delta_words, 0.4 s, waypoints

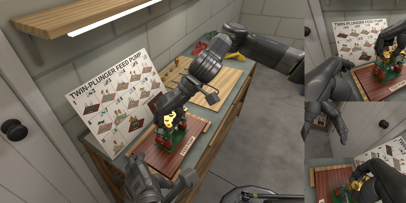R 22 448 387, 0 100 0, -98 0 -18, 14, tips 10 32 123, 24 57 125, 6 64 126, -9 41 58, -21 40 53. L -27 458 239, 29 79 54, 73 18 -66, 96, tips 15 12 123, 21 -106 124, 4 -106 125, -13 -107 122, -28 -104 102. Base. Camera 610, -5 65 75, 100 8 0

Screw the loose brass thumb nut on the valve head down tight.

R left 1 up 1 away 3 cw 2 close 14t512525491i498491496m499483492r499501498l500501498 L away 1 tipaway 0 B500500500
